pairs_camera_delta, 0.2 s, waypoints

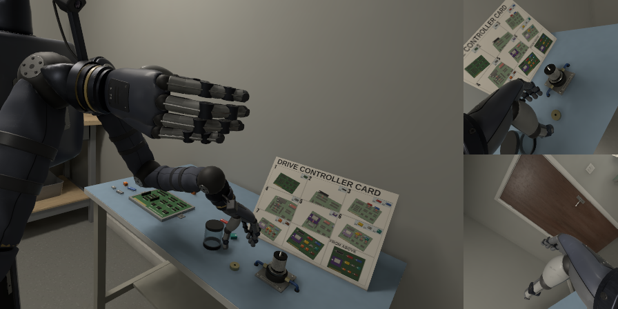R -17 -80 371, 90 -2 43, 41 35 -84, 96, tips 15 -12 123, 21 106 124, 4 106 125, -13 107 122, -28 104 102. L 23 256 829, -13 95 28, -91 0 -42, 69, tips 15 -5 124, 21 -89 126, 4 -89 125, -13 -89 121, -27 -88 109. Camera 567, 14 -95 -29

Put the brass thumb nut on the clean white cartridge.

R: position x=+0 y=+0 z=+0 rotation rx=+0.0 ry=+0.1 rz=+0.0 | L: position x=-8 y=+29 z=+9 rotation rx=+0.6 ry=+0.2 rz=+0.8 grip=-1 thumb thumb_x=+0 thumb_y=-1 thumb_z=+0 index index_x=+0 index_y=+0 index_z=+0 middle middle_x=+0 middle_y=+0 middle_z=+0 ring ring_x=+0 ring_y=+0 ring_z=+0 little little_x=-1 little_y=-2 little_z=+0
